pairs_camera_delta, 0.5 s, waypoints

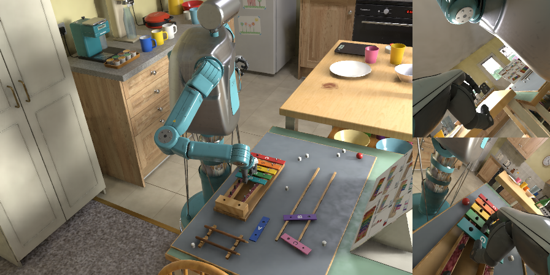R 176 167 1648, 7 83 56, 52 -51 69, 12, tips 18 28 107, 17 64 108, 6 45 63. L 215 -347 2184, 56 81 -16, -34 40 85, 19, tips 16 -23 106, 17 -71 108, 7 -44 74. Base. Camera 1098, -9 -83 -54

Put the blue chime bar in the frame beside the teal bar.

R: position x=-1 y=-11 z=-17 rotation rx=+0.3 ry=+2.1 rz=+1.9 grip=+8 thumb thumb_x=-1 thumb_y=-6 thumb_z=+0 index index_x=-1 index_y=+7 index_z=+0 middle middle_x=+0 middle_y=-1 middle_z=+5 | L: position x=+0 y=+0 z=+0 grip=+1 thumb thumb_x=+0 thumb_y=+0 thumb_z=+0 middle middle_x=+0 middle_y=+0 middle_z=+0 | base forward=+0 left=+0 turn_left=+0.0
